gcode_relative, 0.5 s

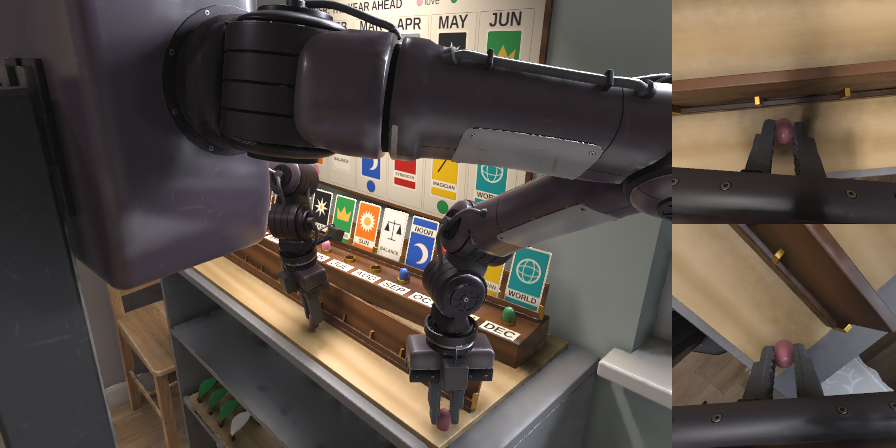R 324 -232 917, 0 0 -100, 71 -71 0, 17. L 377 105 918, 17 -4 -98, -26 -97 0, 17. Base. Camera -176 -530 1428, 65 67 -36, 71 -71 -2

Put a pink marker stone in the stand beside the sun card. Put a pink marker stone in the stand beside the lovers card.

T1 G91 G1 X1.5 Y1.9 Z47.1 A0.0 B0.0 C0.0 S0.0
T2 G91 G1 X1.5 Y1.9 Z46.5 A0.0 B0.0 C0.0 S0.0
